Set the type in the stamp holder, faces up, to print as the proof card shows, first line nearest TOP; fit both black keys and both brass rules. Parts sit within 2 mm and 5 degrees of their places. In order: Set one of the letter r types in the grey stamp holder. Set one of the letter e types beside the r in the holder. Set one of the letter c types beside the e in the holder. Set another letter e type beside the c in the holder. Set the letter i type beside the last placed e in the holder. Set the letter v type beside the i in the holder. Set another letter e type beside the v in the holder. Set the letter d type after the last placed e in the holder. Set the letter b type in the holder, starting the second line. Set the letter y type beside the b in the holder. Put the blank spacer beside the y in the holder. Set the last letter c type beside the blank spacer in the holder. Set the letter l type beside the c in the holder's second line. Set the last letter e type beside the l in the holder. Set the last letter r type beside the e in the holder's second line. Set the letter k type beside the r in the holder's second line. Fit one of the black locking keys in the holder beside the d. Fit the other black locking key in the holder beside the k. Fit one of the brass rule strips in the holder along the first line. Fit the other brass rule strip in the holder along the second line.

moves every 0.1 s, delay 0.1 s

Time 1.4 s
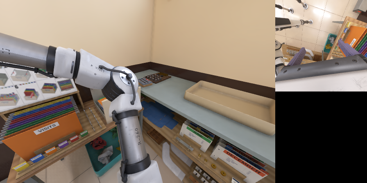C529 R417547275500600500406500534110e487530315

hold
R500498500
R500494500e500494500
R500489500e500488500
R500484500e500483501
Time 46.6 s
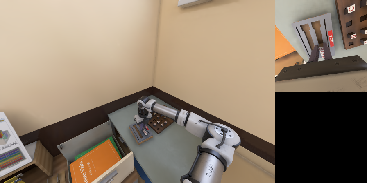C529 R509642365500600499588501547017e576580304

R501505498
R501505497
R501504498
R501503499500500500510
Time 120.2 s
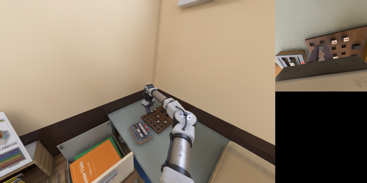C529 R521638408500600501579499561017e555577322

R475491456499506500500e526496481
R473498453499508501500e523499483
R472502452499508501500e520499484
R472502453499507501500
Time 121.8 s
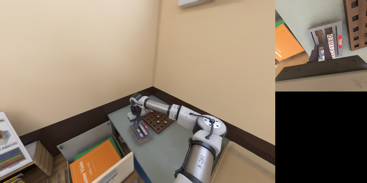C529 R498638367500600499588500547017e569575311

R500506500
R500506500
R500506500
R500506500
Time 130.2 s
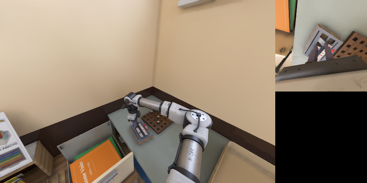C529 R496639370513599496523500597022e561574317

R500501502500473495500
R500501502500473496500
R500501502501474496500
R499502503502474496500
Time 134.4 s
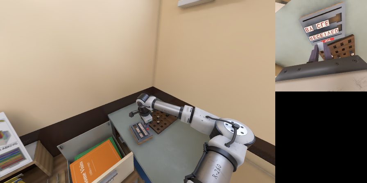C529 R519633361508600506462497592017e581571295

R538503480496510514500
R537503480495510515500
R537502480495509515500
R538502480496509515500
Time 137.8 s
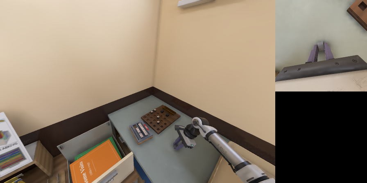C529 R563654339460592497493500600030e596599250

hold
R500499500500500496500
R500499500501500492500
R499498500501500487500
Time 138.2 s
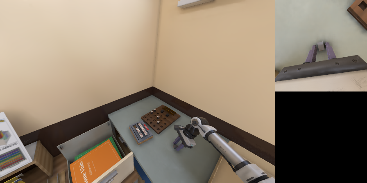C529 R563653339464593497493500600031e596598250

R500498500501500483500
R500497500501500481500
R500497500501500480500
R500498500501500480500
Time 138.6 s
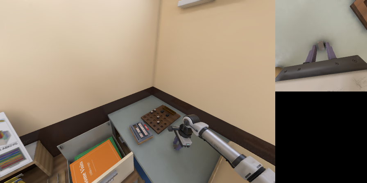C529 R563653339491600499493500600031e597588254

R500498501502500481500
R500499500502500481500
R500499500501500481500
R500499500501500481500
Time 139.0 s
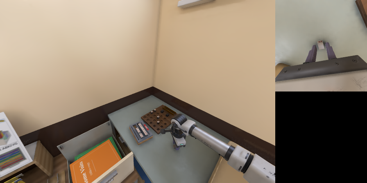C529 R563652339516599502493499600031e597582258

R500499500501500481500
R500500500501500480500e493491527
R500501500501500480500
R499501500501500481500
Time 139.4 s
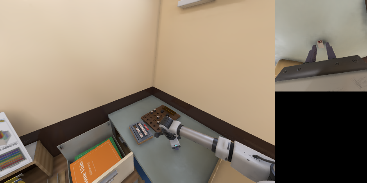C529 R563652339547588504493500600031e593575272

R500500500501500482500
R499501500501500485500e487488529
R500501500500500489500e486483526
R500500500500500494500
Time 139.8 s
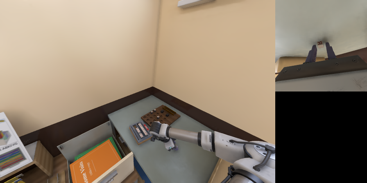C529 R563653339564577505493499600031e589572281

hold
hold
hold
R500502499
R501504499500500500469
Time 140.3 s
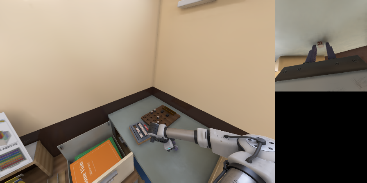C529 R563653339566575505493500600031e587570285

hold
hold
hold
R500500500
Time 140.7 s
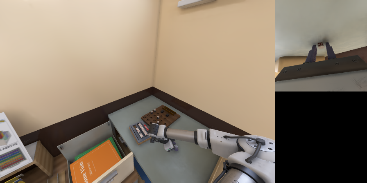C529 R563654339567574505493500600026e587570285

hold
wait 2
R500497500
R500494500
R500494500500500504500
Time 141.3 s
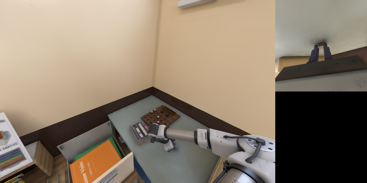C529 R563653339566575505493500600017e587570284

R499495500499500508500
R500495500499500513500
R501496500499500517500
R501497500499500519500
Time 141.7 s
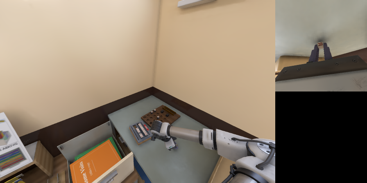C529 R563651339558581504493500600017e590568279

R500498500499500519500
R500499500499500519500
R501499500499500520500
R501499500499500520500
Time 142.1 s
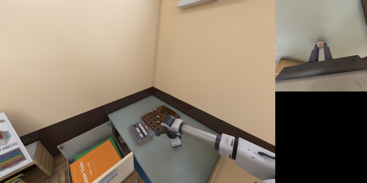C529 R563650339530595502493500600017e595572263

R501500500499500519500
R501500500499500519500e504521482
R501501499498500519500
R500501499499500519500
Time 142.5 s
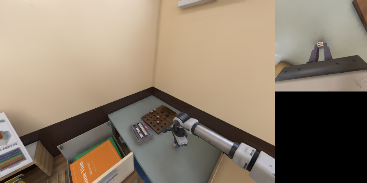C529 R563650339501600500493500600017e597580255

R500500500499500519500
R501500500499500519500
R501501500499500519500
R500501500499500519500
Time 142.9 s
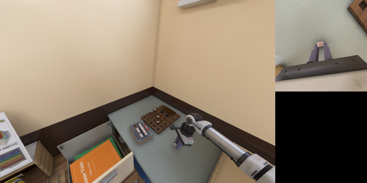C529 R563650339477597499493500600017e597586251

R500501500498500519500
R500502500498500519500
R500502500499500519500
R500502500499500519500
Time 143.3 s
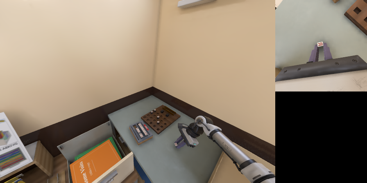C529 R564650339451587497493500600017e597595250

R500502500499500518500
R500503500499500515500
R500502500499500511500
hold
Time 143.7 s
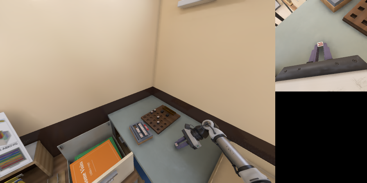C529 R564651339429570495493500600017e595606252

hold
R499500499500500500500
hold
R500500500
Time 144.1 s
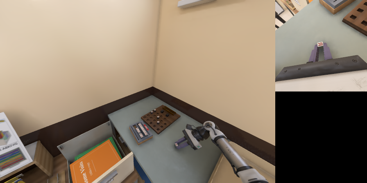C529 R564651339427568495493500600017e595606252

R500502500
R500503500
R500504500
R500504500
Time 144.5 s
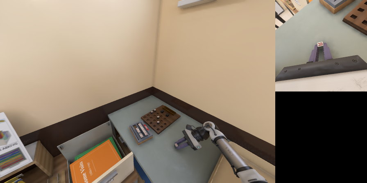C529 R563652339427568495493500600017e594606252

hold
R500500500
hold
hold
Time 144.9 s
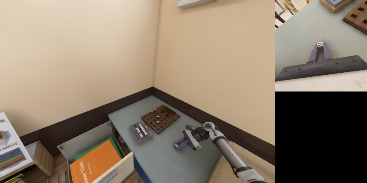C529 R563652339427568495493500600017e594607252

hold
hold
hold
R500500500500500500515
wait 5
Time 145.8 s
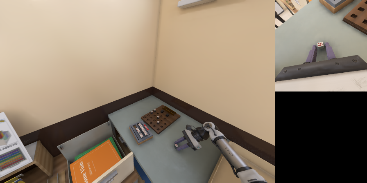C529 R563652339427568495493500600032e594607252

R500500500500500498500
R500499500500500495500
R499499500501500490500
R499498500501500486500
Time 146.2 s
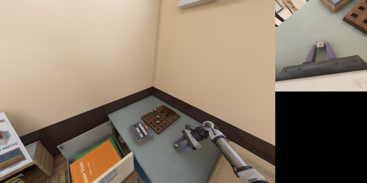C529 R563652339430572495493500600032e595606252

R499498500501500483500
R499498500501500481500
R499498500501500481500
R499498500501500481500
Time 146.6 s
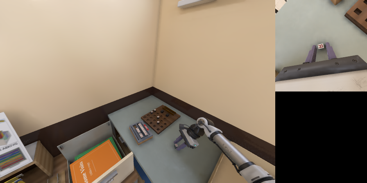C529 R563651339454589497493500600032e597595250

R498498500501499482500
R498498500502500482500
R499499500502500482500
R499499500501500481500
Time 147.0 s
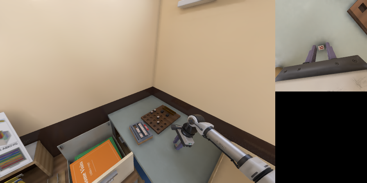C529 R562651339476597499493500600032e597588251

R499500500501500483500
R499500500501499487500
R499499500501499492500
R500499500500500496500
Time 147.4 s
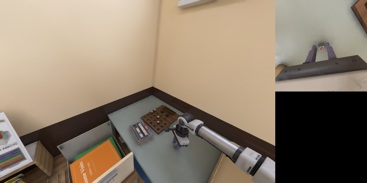C529 R562650339499600501492499600032e597579255

R500500500
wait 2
R500501500
R499502500
R499502500500501500500
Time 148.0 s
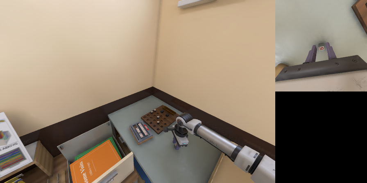C529 R562651339500600500492500600032e597578256

R500502500
hold
hold
R500500500500500500468
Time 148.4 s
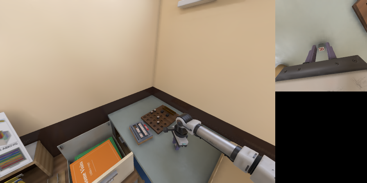C529 R562651339500600500493500600032e597579256

hold
hold
hold
hold
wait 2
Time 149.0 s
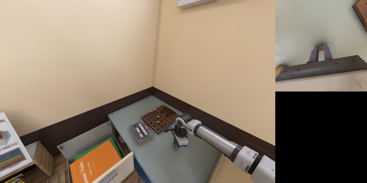C529 R562651339500600500493500600017e597579256

hold
R500493500
R500485500
R498475500
R493468503500501500500
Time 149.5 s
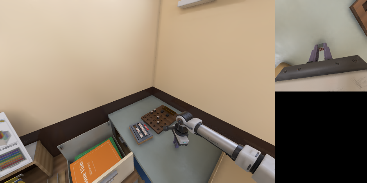C529 R561645339500600500493500600017e597576255

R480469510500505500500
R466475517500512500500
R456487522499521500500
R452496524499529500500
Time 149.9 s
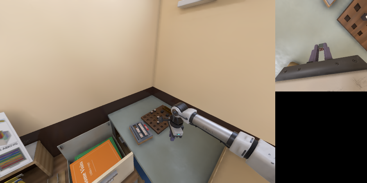C529 R549635345500600500511500599017e594569266

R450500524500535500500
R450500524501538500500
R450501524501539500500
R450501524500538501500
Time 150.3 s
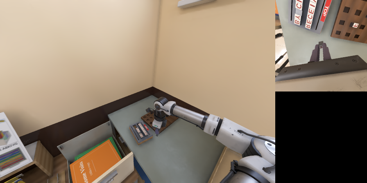C529 R527635355500600499560500580000e586566286

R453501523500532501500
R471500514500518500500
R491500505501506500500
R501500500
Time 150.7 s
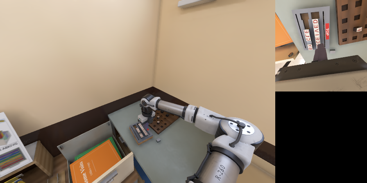C529 R514635361500600499581501559000e579565298

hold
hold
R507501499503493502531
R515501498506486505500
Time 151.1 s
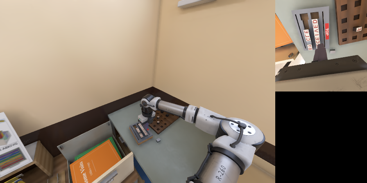C529 R515636361499600500580501560000e579565297

R517501498508482507500
R515501498508480508500
R513501498507479509500
R512501498506480510500
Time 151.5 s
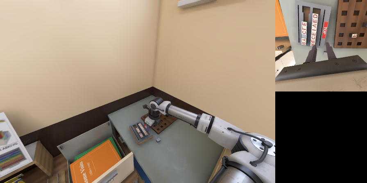C529 R522636360485598510558501581031e588573284

R511501498506480510500
R510501498506480510500
R510500497505480511500
R510500497503479511500
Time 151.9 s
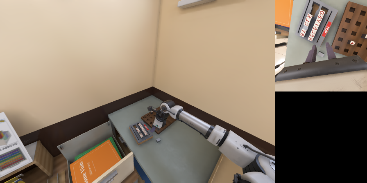C529 R527636359467594511532500595031e593583274

R510500496502479511500
R509501495502480511500
R509501495501480512500
R510501495500479512500
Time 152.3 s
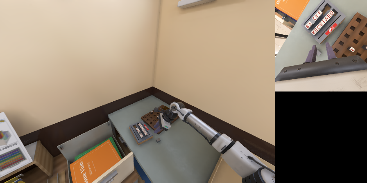C529 R531636357450586501502500600031e593593272

R511502494499479512500
R511503494498480511500
R511506493498480511500
R511509493497480511500
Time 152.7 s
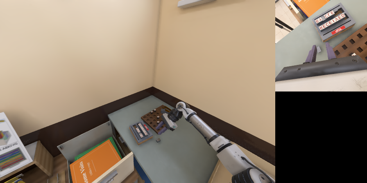C529 R536637355438577482473500596031e591599276

R510515492496482509500
R508520493496485507500
R505521495498491504500
R502518497
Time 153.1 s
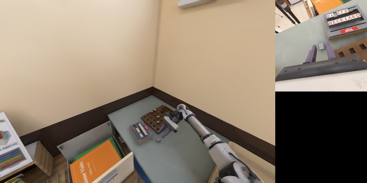C529 R539645352435568466453500588031e587605282

R500511499
hold
hold
hold
R497506498
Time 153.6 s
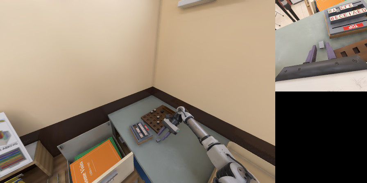C529 R539648352436568465453500588031e587606282

R493512496500501500500
R492514496
R494512497
R497508498
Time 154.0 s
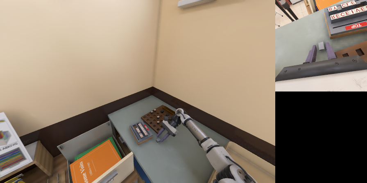C529 R537652350435568466453500588031e586609280

hold
hold
R500499500500500500469
hold
hold
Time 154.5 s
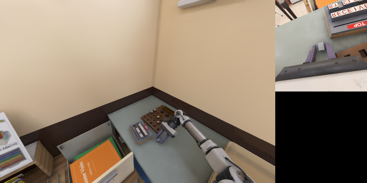C529 R536653350435568466453500588031e586609280

hold
hold
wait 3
R500497500
R500494500
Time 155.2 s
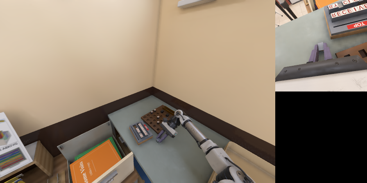C529 R536653350435568466453500588017e586609280

R502493499502500497500
R503493498504501493500
R505494497506502488500
R507496496508502484500
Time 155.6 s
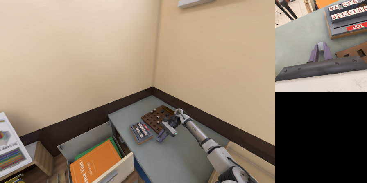C529 R537651350439572468454500589017e588607278

R508498496508502483500
R508498496508502483500
R508498496508502483500
R508498496508502482500
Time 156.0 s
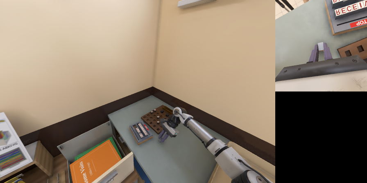C529 R540650348457588479457500590017e592599273

R507499496508502482500
R507499496508501482500
R508500496508501483500
R508500496508502483500
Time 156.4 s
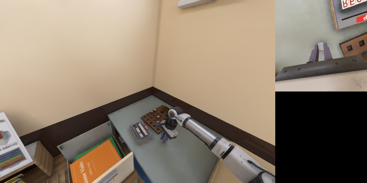C529 R543649346485599493459500591017e594589269

R508500496507502482500
R508500496507502482500
R507501496507502482500
R507501496507502482500
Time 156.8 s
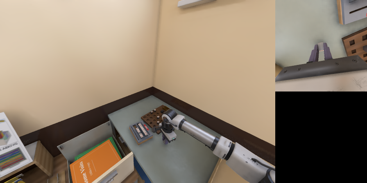C529 R547650344510599504462500592017e594582269

R508500496507502482500
R508500496507502482500e496491511
R507502496507502482500
R506503497506502482500
